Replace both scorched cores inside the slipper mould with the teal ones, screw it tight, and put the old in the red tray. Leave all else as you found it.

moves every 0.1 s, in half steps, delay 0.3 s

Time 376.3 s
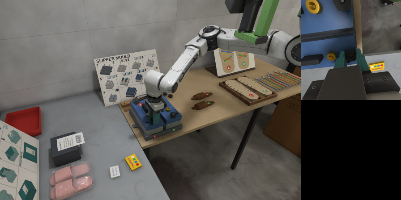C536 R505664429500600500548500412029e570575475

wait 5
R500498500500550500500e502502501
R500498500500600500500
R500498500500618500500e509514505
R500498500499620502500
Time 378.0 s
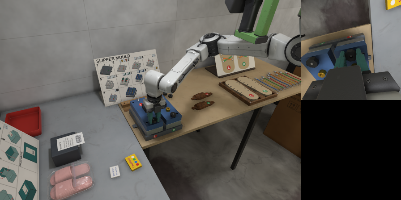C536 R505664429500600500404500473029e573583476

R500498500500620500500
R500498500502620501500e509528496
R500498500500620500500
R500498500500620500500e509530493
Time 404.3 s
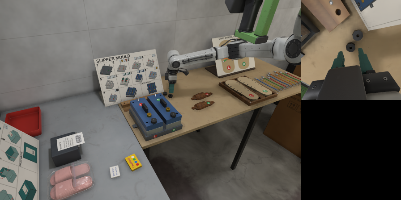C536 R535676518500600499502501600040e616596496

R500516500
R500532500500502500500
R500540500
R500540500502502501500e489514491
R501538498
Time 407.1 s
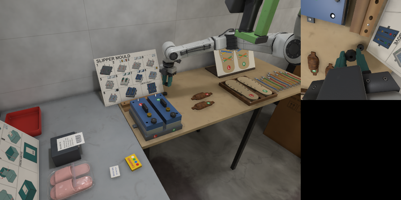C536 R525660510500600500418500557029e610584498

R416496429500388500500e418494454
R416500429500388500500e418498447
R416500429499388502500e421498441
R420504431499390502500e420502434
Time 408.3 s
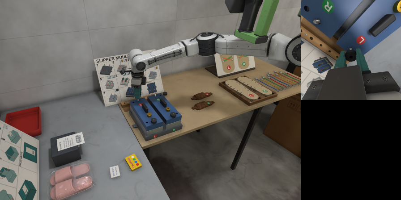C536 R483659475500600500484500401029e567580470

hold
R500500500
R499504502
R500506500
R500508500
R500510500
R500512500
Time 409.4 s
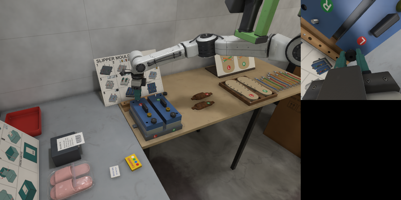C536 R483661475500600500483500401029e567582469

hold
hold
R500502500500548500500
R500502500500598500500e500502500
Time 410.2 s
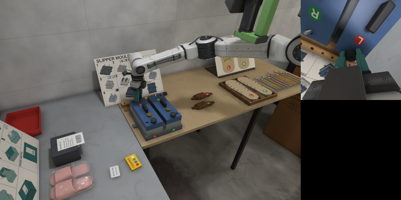C536 R483664475500600500451500413029e566583468

R500502500500622500500
R500502500500620500500e500504500
R500502500500620500500
R502502501500620500500
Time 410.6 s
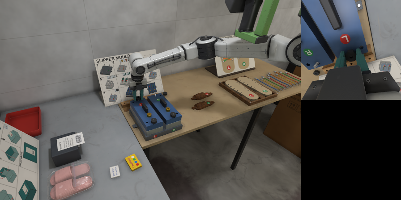C536 R483664475500600500401500484029e566584468

R502502501500622500500e503506499
R502502501500622500500
R501502498500620500500e501504498
R503502499500620500500
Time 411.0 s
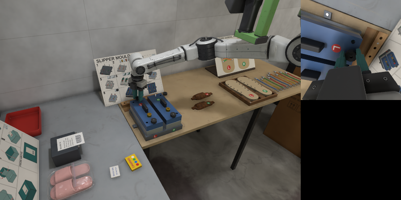C536 R483664475500600500426500567029e567585468

R503502499500620500500
R503502499500620500500e500506500
R503502499500620500500
R501502498500620500500
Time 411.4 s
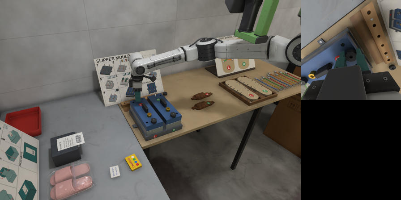C536 R483664475500600500495500600029e567586468

R501502498500622500500e504508498
R501502498500622500500
R501502498500620500500
R501502498500620500500e504510498
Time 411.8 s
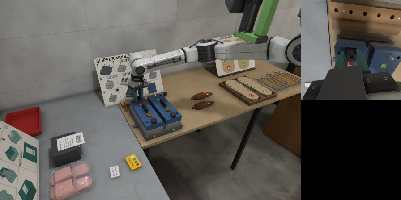C536 R483664475500600500582500557029e567588467

R501502498500620500500
R501502498500616500510e504508498
R501500498500592500509
R501500498500564500500
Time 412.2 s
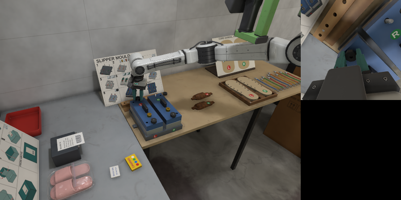C536 R483664476500600500598500482029e567590467

R501498498500534500500
R500496500500512500500
hold
hold
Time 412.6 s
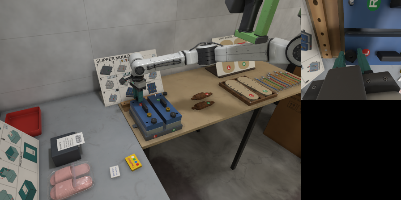C536 R483664475500600500556500417038e568592466

hold
hold
R500500500500454500500
R500500500500406500500e501486505
R500500500500388500500
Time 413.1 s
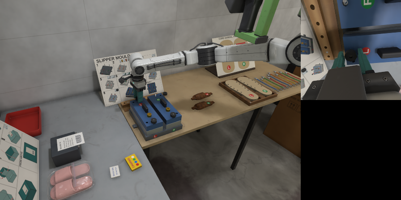C536 R483664475500600500551500414038e568592466

R502498501500388500500
R500500500500388500500
R500498500500388500500e498488503
R500498500500388500500
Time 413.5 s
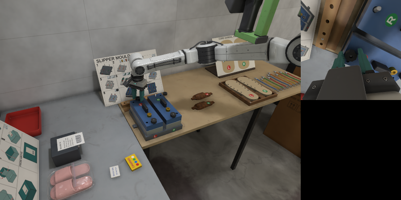C536 R483664475500600500593500463038e567590467

R500498500500386500500
R500500500498386499500e498492499
R501500498498388499500
R500498500500388500500
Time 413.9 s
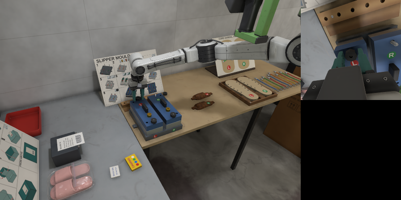C536 R483664475500600500590500544038e567588467

R500500500500388500500e499488502
R500498500500388500500
R500498500500386500500
R501500498500386500500
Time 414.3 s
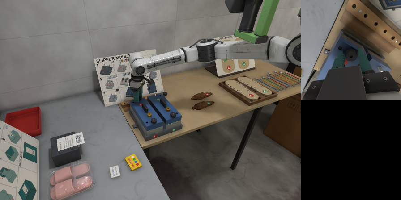C536 R483664475500600500527500596038e567587467

R500500500500388500500e500494500
R500500500500388500500
R500498500500388500500e502492501
R501498498500388500500
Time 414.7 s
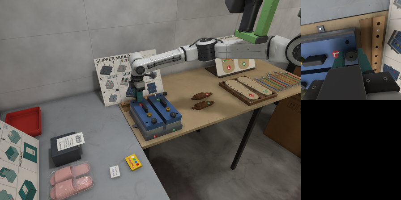C536 R483664475500600500446500584038e567586468

R500498500500388500500
R500500500500386500500e500494500
R500500500500386500500
R500498500500388500500
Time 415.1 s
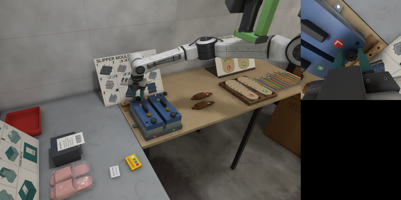C536 R483664475500600500404500526038e566585468

R500500500500388500500e502494501
R500498500500388500500
R500498500500392500482
R500500500500412500500e502496501
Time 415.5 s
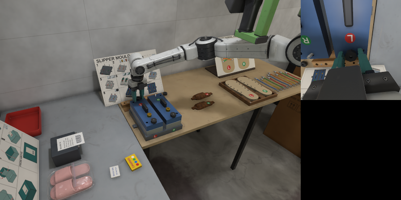C536 R483664475500600500422500437038e566584468

R502500501499438502500
R500498500500468500500
R500498500500490500500
hold
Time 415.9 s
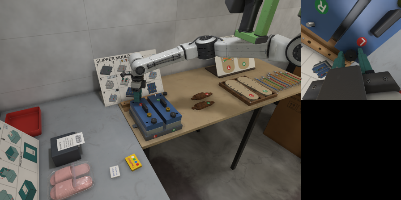C536 R483664475500600500482500402038e566583468

hold
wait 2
R500498500500548500500
R500500500500594500500e498498499
R500500500500610500500
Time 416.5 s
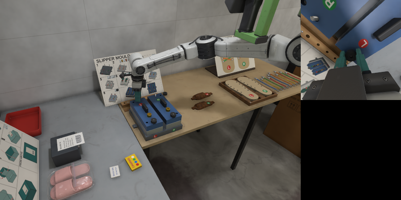C536 R483664475500600500491500400029e566583468

R500500500500612500500
R500500500500614500500
R500500500500614500500e500500500
R500500500500612500500
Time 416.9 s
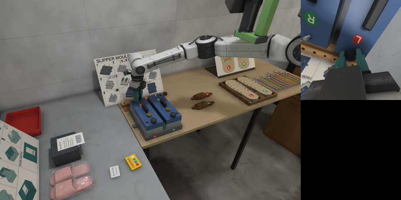C536 R483664475500600500441500419029e566583468

R500498500500612500500
R500498500500614500500e498502499
R500498500500614500500
R500500500500612500500
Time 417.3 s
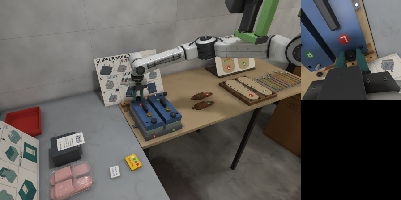C536 R483664475500600500400500490029e566584468

R500500500500612500500e501506498
R500500500500612500500
R500500500500612500500e498500499
R501500498500614500500
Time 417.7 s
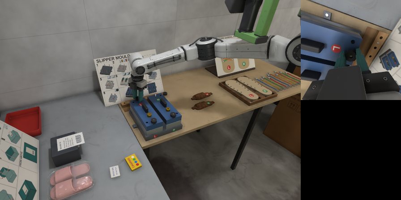C536 R483664475500600500426500568029e567585468

R501500498500614500500
R501500498500612500500
R501500498500612500500e501504498
R501500498500614500500
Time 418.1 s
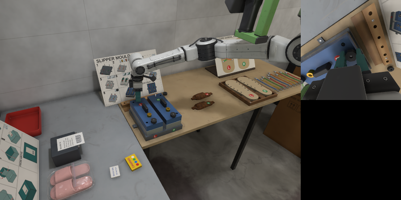C536 R483664475500600500501500600029e567586468

R501500498500614500500
R501500498500612500500e500506500
R501500498500612500500
R501500498500612500500
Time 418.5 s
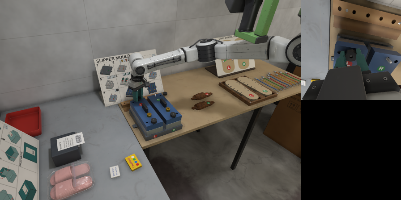C536 R483664475500600500568500573029e567588467

R501500498500612500500e501506498
R501500498500614500500
R501500498500610500510
R501500498500588500509
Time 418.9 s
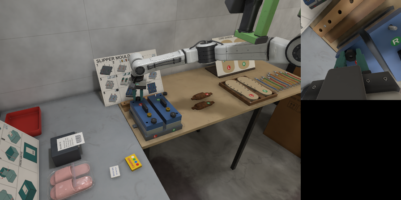C536 R483664475500600500599500488029e567590467

R501500498500560500500e501502498
R501498498500532500500
hold
hold
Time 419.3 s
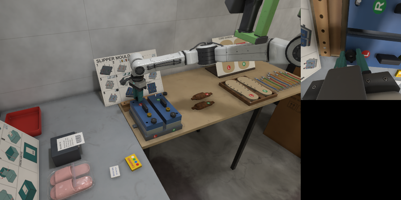C536 R483664475500600500563500422029e568592466

R499500502
hold
hold
hold
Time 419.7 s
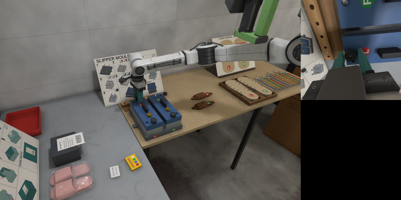C536 R483664475500600500551500414038e568591466

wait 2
R500498500500450500500
R500498500500400500500
R501500498500382500500e499486506
R501500498500382500500
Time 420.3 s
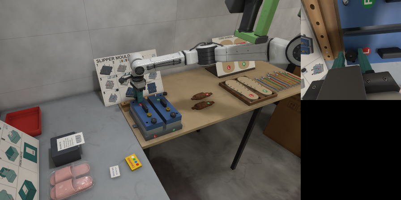C536 R483664475500600500551500414038e567591466

R500498500500380500500
R500498500500380500500
R502500501500380500500e497488505
R502500501500380500500
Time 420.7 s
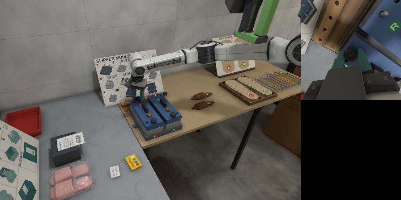C536 R483664475500600500597500477038e567589467

R500498500500380500500
R500498500500380500500e497492501
R500498500500382500500
R500498500500382500500
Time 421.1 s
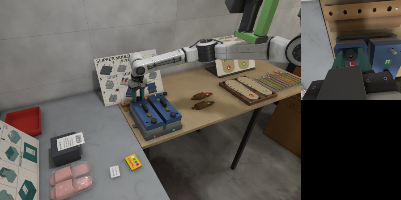C536 R483664475500600500579500562038e567588468

R501500498500380500500e497492501
R501500498500380500500
R500500500500380500500
R500500500501380498500e497494498
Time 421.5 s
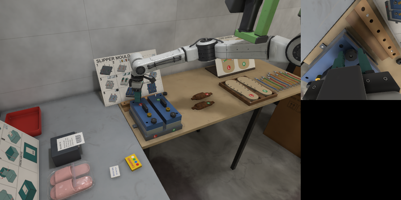C536 R483664475500600500502500600038e567587468

R500498500500380500500
R500498500500380500500
R500500500500380500500e497490498
R501500498500380500500
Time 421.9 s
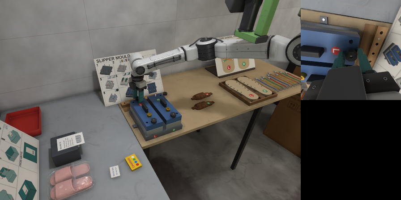C536 R483664475500600500431500572038e566585468

R500498500500380500500
R500500500500380500500
R500498500499380502500e498494503
R500498500499386502482
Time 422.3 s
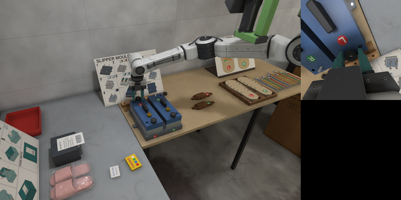C536 R483664475500600500402500480038e566584468

R500498500500410500500
R501500498500438500500
R500500500500468500500
R500500500
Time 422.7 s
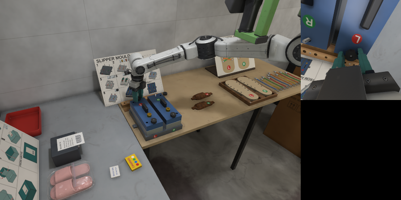C536 R483664475500600500453500412038e566583468

hold
R500500500500500500500
hold
hold
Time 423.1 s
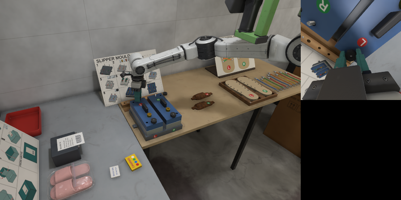C536 R483664475500600500480500402029e566584468

R500500500502550501500e499496502
R500500500502600501500
R500500500500618500500
R500500500500618500500e500502500
R500500500500620500500
R500500500500620500500
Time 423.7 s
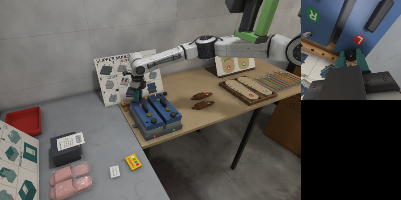C536 R483664475500600500447500415029e566583468

R500500500500620500500e498502499
R500500500500620500500
R500500500501620498500
R500500500500620500500e498502499
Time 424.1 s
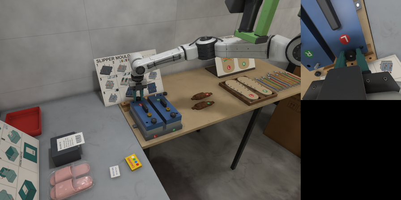C536 R483664475500600500401500487029e567585468

R500500500500620500500
R500500500500620500500
R501500498500620500500e502506501
R501500498500620500500
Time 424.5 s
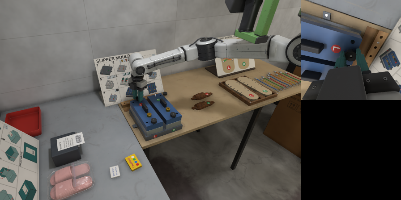C536 R483664475500600500428500569029e567585468

R501500498500620500500e503506499
R501500498500620500500
R501500498500620500500e501504498
R501500498500620500500
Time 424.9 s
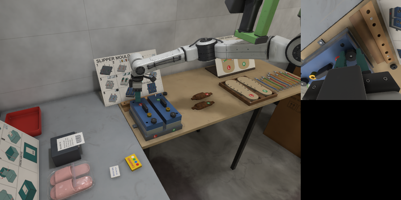C536 R483664475500600500509500600029e567586468

R501500498500620500500
R501500498500620500500e503506499
R501500498500620500500
R501500498500618500500
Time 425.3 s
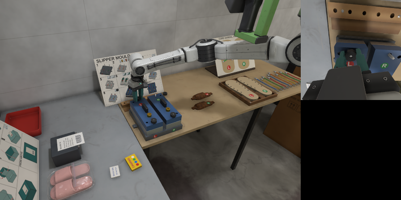C536 R483664475500600500583500555029e567588467

R501500498500618500500e501506498
R501500498500616500510
R501500498500592500509
R501500498500562500500
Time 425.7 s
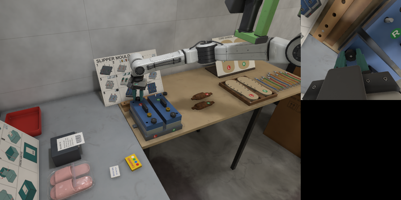C536 R483664475500600500595500470029e567590467

R501500498500532500500
R500500500
hold
hold
